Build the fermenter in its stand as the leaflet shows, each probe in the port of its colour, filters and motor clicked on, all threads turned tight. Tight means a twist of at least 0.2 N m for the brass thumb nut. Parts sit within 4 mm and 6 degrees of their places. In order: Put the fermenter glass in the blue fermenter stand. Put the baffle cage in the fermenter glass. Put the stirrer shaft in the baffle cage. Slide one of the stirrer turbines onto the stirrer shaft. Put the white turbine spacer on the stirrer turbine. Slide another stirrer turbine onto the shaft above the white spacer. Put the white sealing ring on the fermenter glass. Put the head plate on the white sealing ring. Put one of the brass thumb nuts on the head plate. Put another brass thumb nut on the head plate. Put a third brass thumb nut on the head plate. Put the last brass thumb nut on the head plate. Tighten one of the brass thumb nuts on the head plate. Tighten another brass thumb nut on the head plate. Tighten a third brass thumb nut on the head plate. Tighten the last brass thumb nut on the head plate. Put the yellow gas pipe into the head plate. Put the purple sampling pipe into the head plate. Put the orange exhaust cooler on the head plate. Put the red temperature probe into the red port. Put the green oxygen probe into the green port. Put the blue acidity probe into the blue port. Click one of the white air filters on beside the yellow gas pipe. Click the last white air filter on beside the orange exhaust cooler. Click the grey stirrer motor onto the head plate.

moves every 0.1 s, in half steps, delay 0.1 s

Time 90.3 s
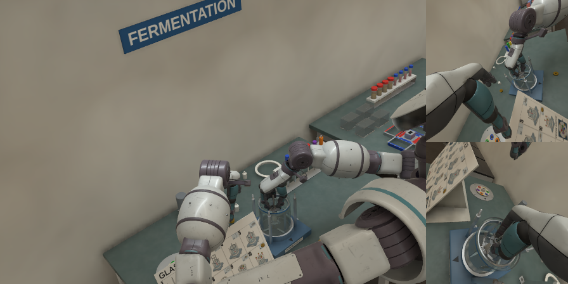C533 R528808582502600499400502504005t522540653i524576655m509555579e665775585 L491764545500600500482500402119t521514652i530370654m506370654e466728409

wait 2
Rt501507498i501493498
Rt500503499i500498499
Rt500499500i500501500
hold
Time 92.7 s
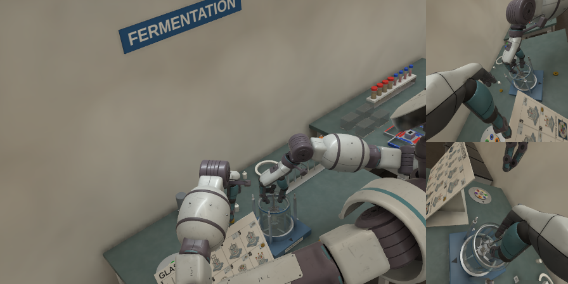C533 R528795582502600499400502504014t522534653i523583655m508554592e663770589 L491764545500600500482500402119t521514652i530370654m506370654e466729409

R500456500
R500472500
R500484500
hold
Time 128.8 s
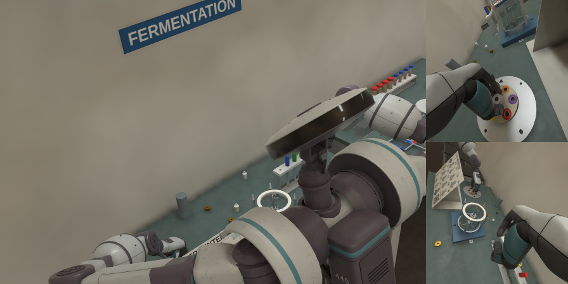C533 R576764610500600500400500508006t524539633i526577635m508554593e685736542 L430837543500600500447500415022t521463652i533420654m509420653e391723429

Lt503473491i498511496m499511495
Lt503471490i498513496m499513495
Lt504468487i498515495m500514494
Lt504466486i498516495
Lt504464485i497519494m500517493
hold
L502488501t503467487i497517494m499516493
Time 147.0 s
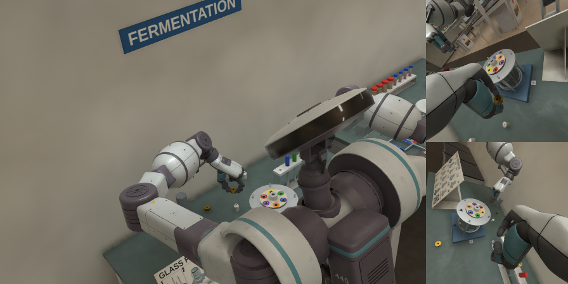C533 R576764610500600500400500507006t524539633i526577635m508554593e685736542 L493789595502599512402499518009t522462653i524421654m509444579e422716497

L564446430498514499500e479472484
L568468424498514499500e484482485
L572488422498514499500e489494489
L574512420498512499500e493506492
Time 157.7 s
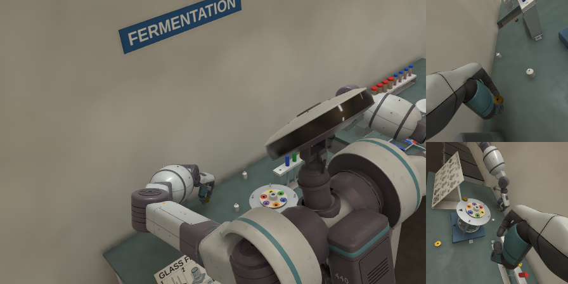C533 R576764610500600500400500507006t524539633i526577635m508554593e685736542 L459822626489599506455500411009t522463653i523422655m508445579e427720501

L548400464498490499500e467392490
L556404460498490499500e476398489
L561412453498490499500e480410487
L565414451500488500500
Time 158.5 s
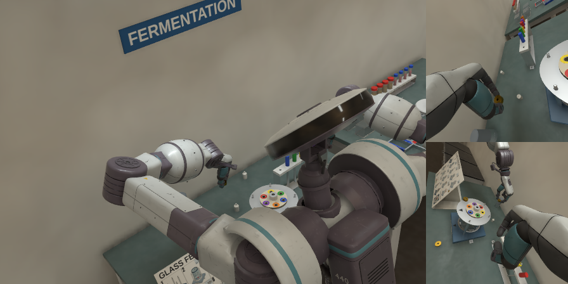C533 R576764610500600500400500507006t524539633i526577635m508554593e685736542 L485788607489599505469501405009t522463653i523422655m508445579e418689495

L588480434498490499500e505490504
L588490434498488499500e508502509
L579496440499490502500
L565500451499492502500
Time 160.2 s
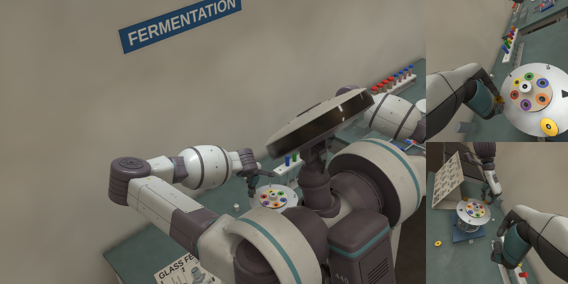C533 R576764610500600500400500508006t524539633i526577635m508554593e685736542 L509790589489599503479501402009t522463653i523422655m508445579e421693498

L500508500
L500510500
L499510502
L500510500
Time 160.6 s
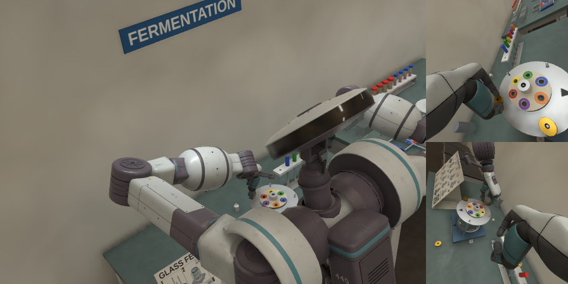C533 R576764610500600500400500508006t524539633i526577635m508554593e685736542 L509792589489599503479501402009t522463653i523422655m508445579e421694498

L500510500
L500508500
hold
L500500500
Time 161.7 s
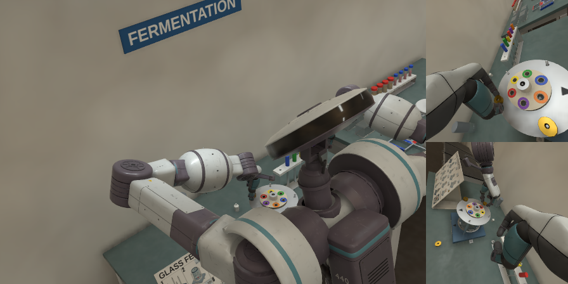C533 R576764610500600500400500508006t524539633i526577635m508554593e685736542 L509793589489599503479501402012t521465653i523420655m508445579e422696498

Lt500501500i500499500
hold
Lt500501500i500499500
Li500499500
Lt500504500i499497500
Lt500504500i499496500
Lm500500502
Lt500501500i500498500m500501507
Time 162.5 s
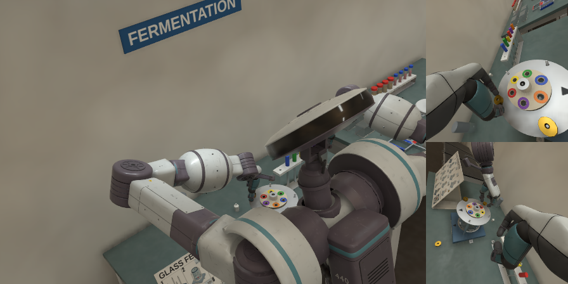C533 R576764610500600500400500508006t524539633i526577635m508554593e685736542 L509793589489599503479501402018t521469653i523416655m508445580e422696498

Li500499500m500500507
Li500499500m500503506
Lm500502505
Lm500501504
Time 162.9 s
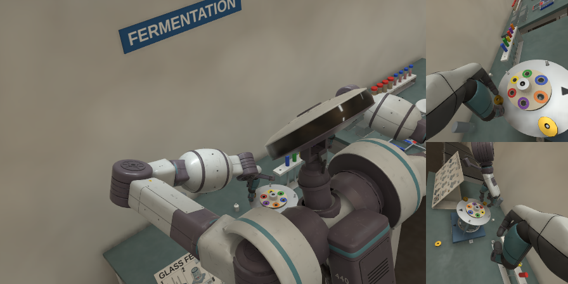C533 R576764610500600500400500508006t524539633i526577635m508554593e685736542 L509793589489599503479501402017t521469653i523415655m509447588e422696498

Lm500500503
Lm500499502
Lm500499502
Ri500501501
Rt501495506i498508509 Lm500499502
Rt500479518i496526519
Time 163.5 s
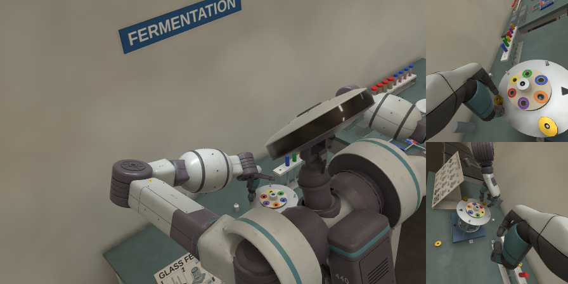C533 R576764610500600500400500508008t524538635i526579638m508554593e685736542 L509793589489599503479501402018t521469653i523415655m509446592e422696498

Rt501464520i495542517
Rt499457511i498537507
Rt498468501i500524498
Rt497483498
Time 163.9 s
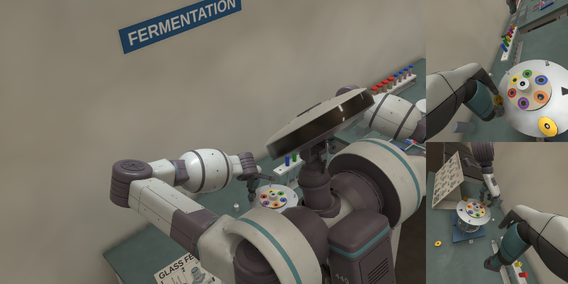C533 R576764610500600500400500508076t523493653i521625654m508554593e685736542 L509793589489599503479501402018t521469653i523415655m509446593e422696498

hold
hold
R495500506t500504501i500498500 L500480500
R487500513t500507502i500495502 L495462496
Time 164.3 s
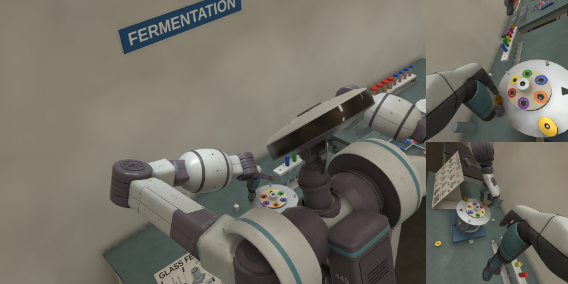C533 R576764610500600499400500508084t521487652i522628653m508554593e685736542 L509792589489599503479501402018t521469653i523415655m509446593e421695498

R480498523t500510501i500492501 L473450482500500497500
R472500529t500511500i500491501 L448458463e456462449
R462500536500502500500t500509500i500490500 L426468446e442464428
R460498540i500490500 L419476441500500497500e441472419
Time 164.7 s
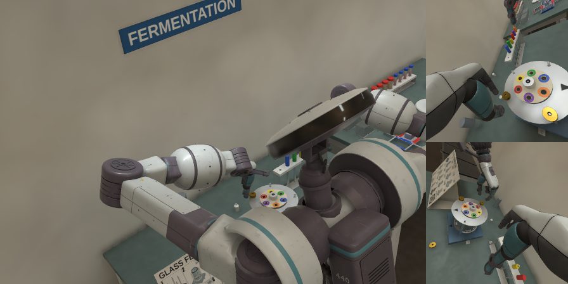C533 R570764616500600499400500508065t522500654i522617655m508554593e683726549 L500783583490599503479501402018t521469653i523415655m509446593e413688489

R468498531i500490500 L438486453
R480500523t500502498i500490500 L462492471
R488502516t500506499i500490500 L478496483497500500500
R491500515t500509500i500489500 L481496485
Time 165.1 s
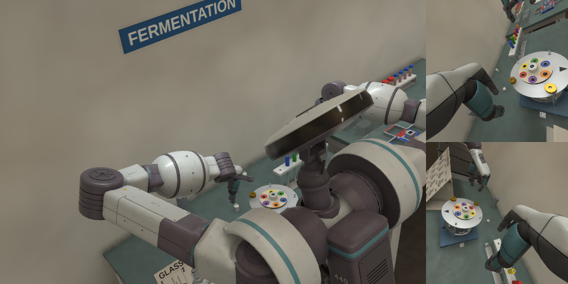C533 R565764621500600499400500508053t522505653i522604654m508554593e681714556 L490781575492600503479501402018t521469653i523415655m509446593e406686478

R489500514t500510500i500489500 L479494484498498499500
R487498513t500511500i500489500e492472514 L473494482
R486498512t500511500i500495500e490490513 L472494481e485488473
R485500516502502501500t500511500i500496500 L470494477498500499500e484486468
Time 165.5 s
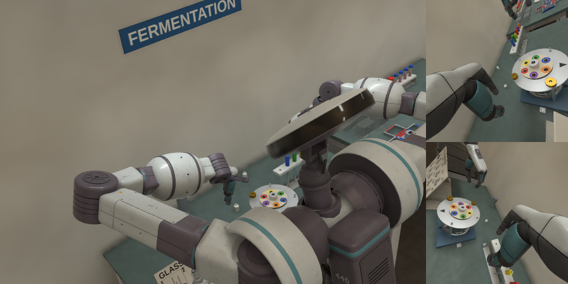C533 R563764624500600499400500508034t522518653i522591655m508554593e679707559 L486780571492600502480501402018t521469653i523415655m509446593e403685473

R483498525t499500500i500499500 L464490475e478484456
R482504524t501510499i502485498m500500498e465592516 L459492468498500499500e476488449
R476502525t500501500i500499500m500501500e458592518 L454494465e474490445
R468498531t500504500m500500501e451580525 L440486457500500497500e470484427
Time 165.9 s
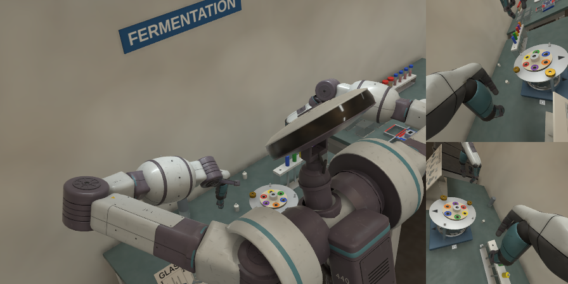C533 R559764629499600500400499509022t522526653i523583654m509554592e673722562 L478778565493600502480501402018t521469653i523415655m509446593e398682463

R461500541500502497500t500501500i499506501 L423484446e468480410
R455500546t500502500 L413480436498498496500e467478392
R453498548501502498500 L412478435e472478388
R455500549 L413482433498500496500e478480387
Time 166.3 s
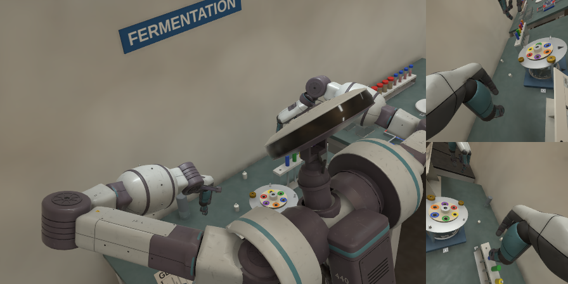C533 R550764638500600499400500510024t522527653i522589655m509554593e660735569 L461774553495600502481501402018t521469653i523415655m509446593e392678442

R458502548 L416484435498500496500e483482391
R458500548 L413482436e488484390
R455498549502502501500 L413480436497498498500e494486392
R455498549 L413480436e497502389
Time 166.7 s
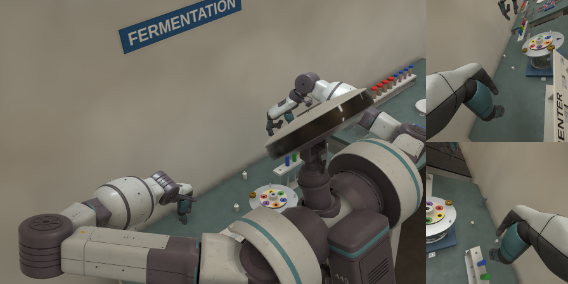C533 R541764648500600499401500510023t522527653i522589655m509554593e646741576 L443771540497600501481501402018t521469653i523415655m509446593e389675418

R456500547 L413480436498500496500e499524386
R458502546501502498500 L413484436498500496500
R460500542 L415482437498500496500
R465498539 L426484446
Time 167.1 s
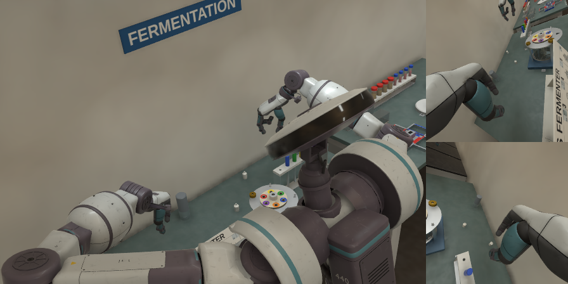C533 R532764657500600499401500512023t522527653i522589655m509554593e633742581 L426767527500600501481501402018t521469653i523415655m509446593e390680396

R472502534 L438486455497498498500
R475502529 L456490466
R479500524 L470492477
R485500516502502501500 L484496488e504498485
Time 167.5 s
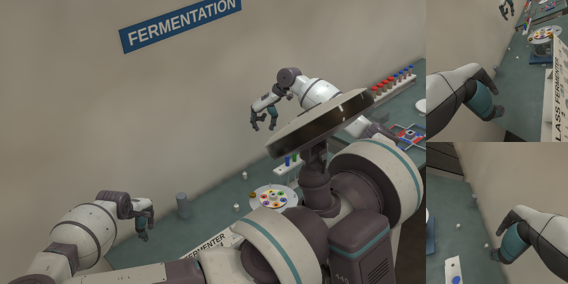C533 R527764663500600499401500512023t522527653i522589655m509554593e624742585 L416765519501600500482500402018t521469653i523415655m509446593e391683384

R490500513 Le501494498
hold
hold
hold
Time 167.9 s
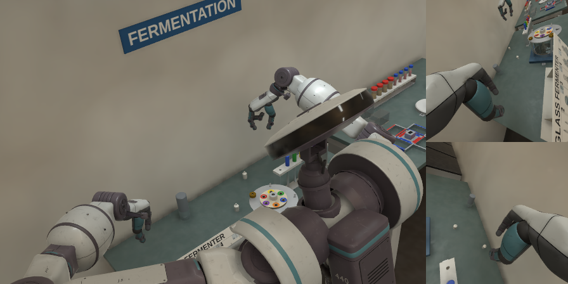C533 R526764665500600500401500512023t522527653i522589655m509554593e623742585 L415764519501600500482500402018t521469653i523415655m509446593e392683384

hold
R498500499
B499498500
B498495500
L502500501 B497491500
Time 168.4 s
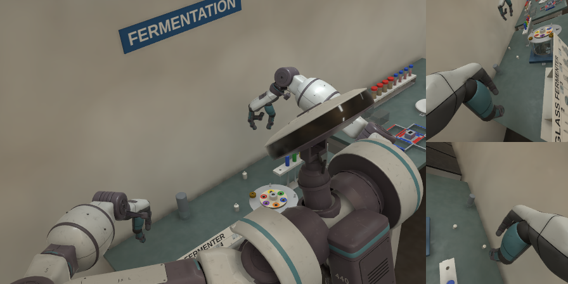C533 R526764665500600500401500512023t522527653i522589655m509554593e623742585 L415764519501600500482500402018t521469653i523415655m509446593e392682384

B496486500
B494482500
B493478500
B491475500
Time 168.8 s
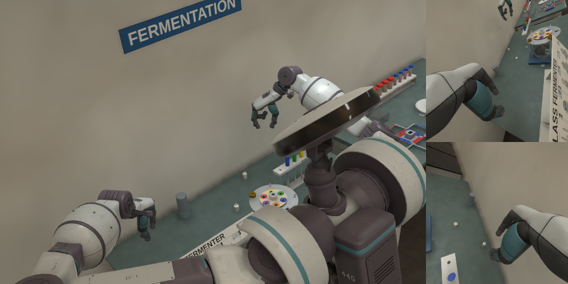C533 R532764667500600500401500512023t522527653i522589655m509554593e630742588 L421765521501600500482500402018t521469653i523415655m509446593e399682387

B490471500
B489468500
B489465500
B488464500
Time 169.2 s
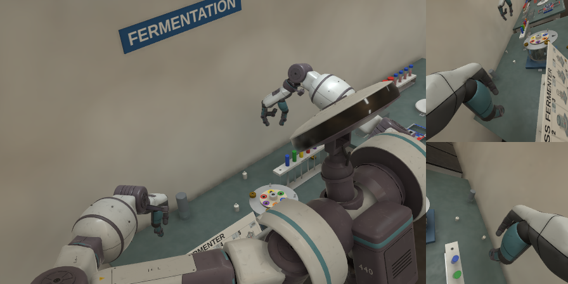C533 R544764671500600500401500512023t522527653i522589655m509554593e643742592 L433764525501600500482500402018t521469653i523415655m509446593e412682391

B488462501
B487461501
B487459500
B486459500
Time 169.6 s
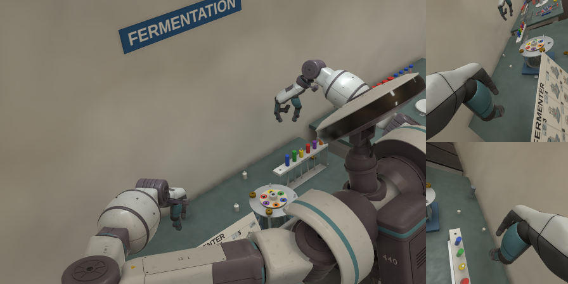C533 R559764677500600500401500512023t522527653i522589655m509554593e658742598 L448764530501600499483500402018t521469653i523415655m509446593e428682397

B486460500
B486461500
B487461500
B488463500
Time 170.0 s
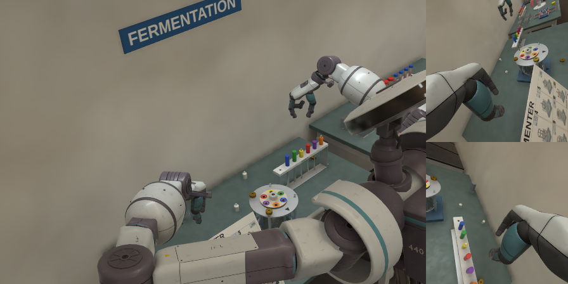C533 R576764683499600500401499512023t522527653i522589655m509554593e675742604 L465764536500600499483500402018t521469653i523415655m509446593e444682402

B489465501
B489468500
B490470500
B491474500
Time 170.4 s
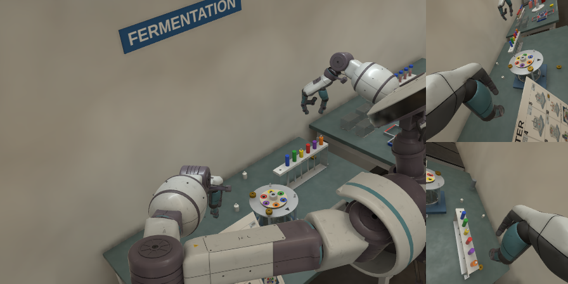C533 R590764688499600500401499512023t522527653i522589655m509554593e688742608 L479764541500600499483499402018t521469653i523415655m509446593e458682407

B493477500
B494481500
B495485500
B496490500
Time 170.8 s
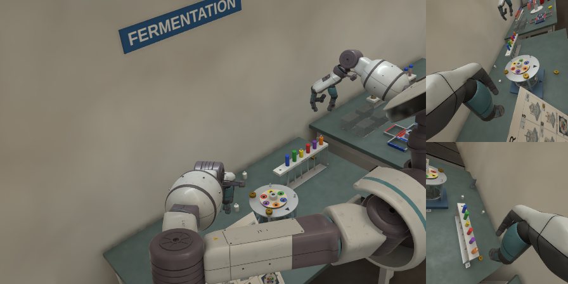C533 R599764691499600500401499512023t522527653i522589655m509554593e696742611 L488764544500600499483500402018t521469653i523415655m509446593e466682410

B498494500
hold
hold
hold
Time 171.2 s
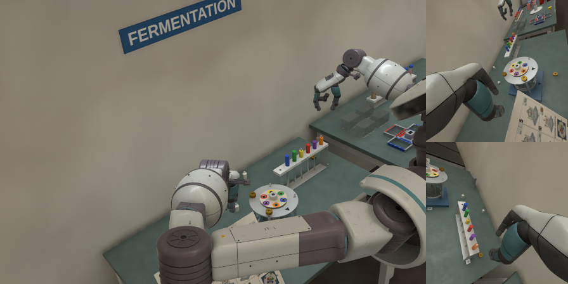C533 R601764692499600500401499512023t522527653i522589655m509554593e698742612 L490764545500600500483500402018t521469653i523415655m509446593e467682411

hold
R502500501
hold
hold
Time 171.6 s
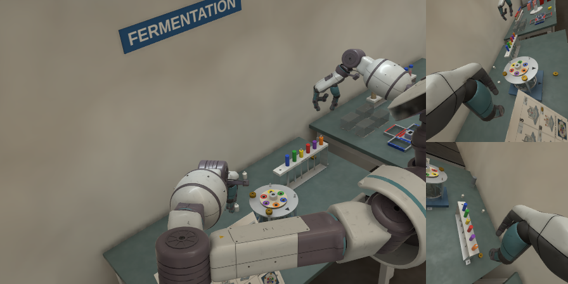C533 R601764692500600500401500512023t522527653i522589655m509554593e698742612 L490764545500600500483500402018t521469653i523415655m509446593e467682410

hold
R490512513
R482526527
R471548541
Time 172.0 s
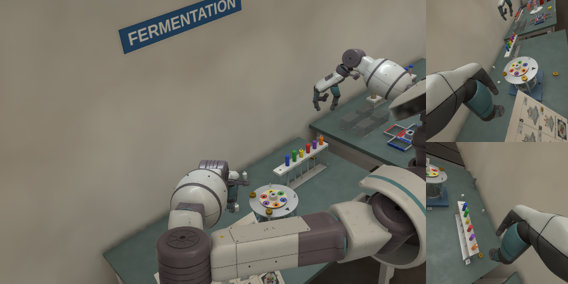C533 R600765693499600500401499512023t522527653i522589655m509554593e695743613 L490764545500600500483500402018t521469653i523415655m509446593e467682411

R465566549
R466584547
R471592541501500498500
R480600530
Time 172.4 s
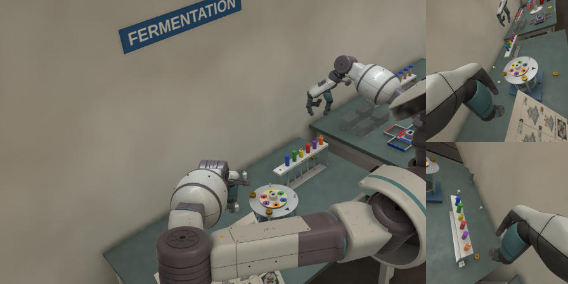C533 R593780702500600499401500512023t522527653i522589655m509554593e682745614 L490765545500600499483499402018t521469653i523415655m509446593e467682411

R488604519
R495608509
R499610504
R500608500
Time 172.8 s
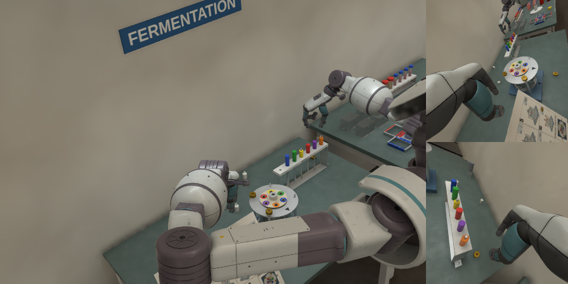C533 R591801706500600499401500512023t522528653i522589655m509554593e675751612 L490764545500600500483500402018t521469653i523415655m509446593e467682411

R500602500
R500590500
R500572500
R500552500
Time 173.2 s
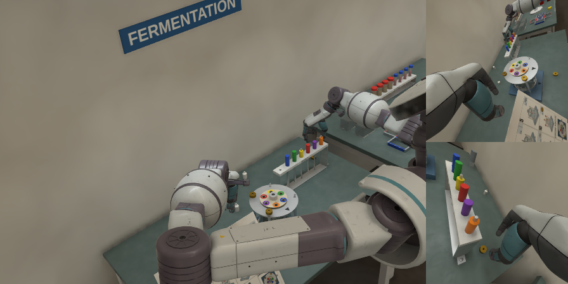C533 R591821706500600499401500512023t522528653i522589655m509554593e670757610 L490764545500600500483500402018t521469653i523415655m509446593e467682410

R501534498
R498516499
hold
R500500500
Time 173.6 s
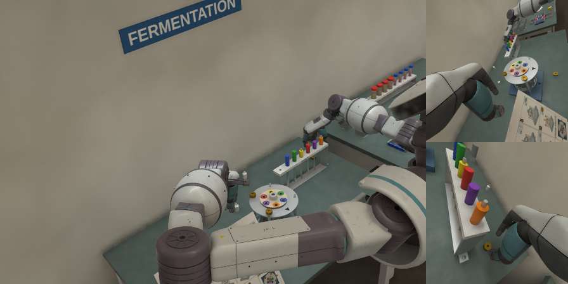C533 R591827706500600500401500512023t522528653i522589655m509554593e669758609 L490764545500600500483500402018t521469653i523415655m509446593e467682411

hold
R500504500
R498512499e502498501
R500526497
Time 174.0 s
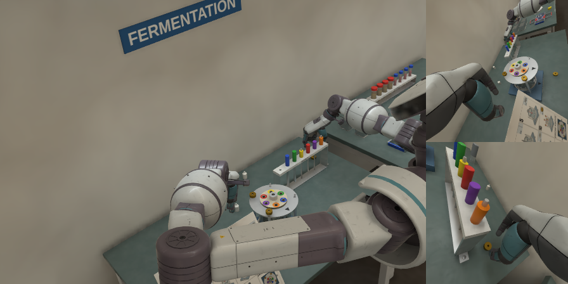C533 R591828706500600500401500512023t522528653i522589655m509554593e669758609 L490764545500600500483500402018t521469653i523415655m509446593e467682411

R500536497500502500500
R498542496
R500540497
R500538500t500501500i500498500
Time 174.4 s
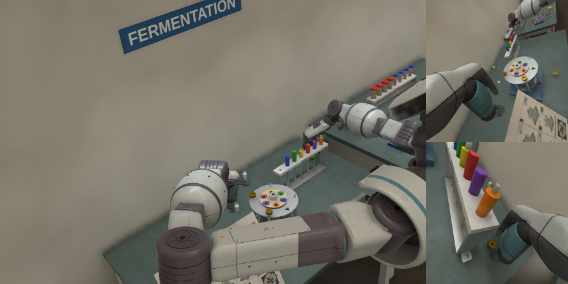C533 R591836705500600500401500513023t522528653i522589655m509554593e666759608 L490764545500600500483500402018t521469653i523415655m509446593e467683410

R498530499t500504500i501495500
R498522499
R501514498t500504500i501495500
Rt500503500i500496500
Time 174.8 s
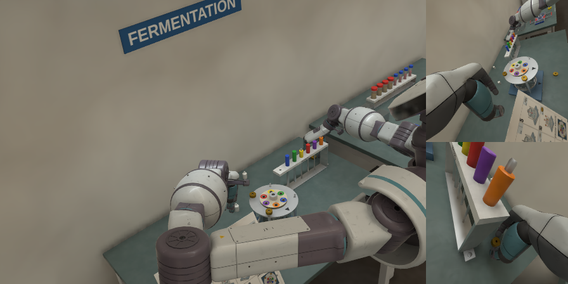C533 R591841705500600500401500513017t522531653i523584655m509554593e663760608 L490764545500600500483500402018t521469653i523415655m509446593e467683410

R500500500t500503500
Rt500503500i500497500
Rt499504500i500495500
Ri500495500
Rt500499500i500499500
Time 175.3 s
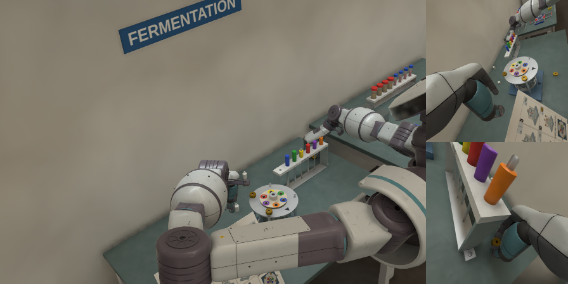C533 R591841705500600500401500513011t521535653i523579655m509554593e663760608 L490764545500600500483500402018t521469653i523415655m509446593e467682410

Rt501505499i501495498m500500498
Rt502511497i502490497m500499496
Rt501515496i502487496
Rm500500496
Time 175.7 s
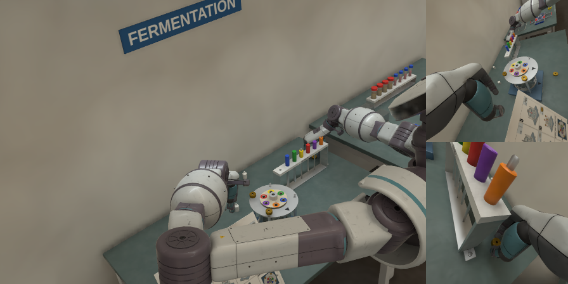C533 R591841705500600500401500513009t522536653i524578655m509554590e663760608 L490764545500600499483500402018t521469653i523415655m509446593e467683411

Ri502487496m500500496
Rm500500496
Rm500500496
R500496500
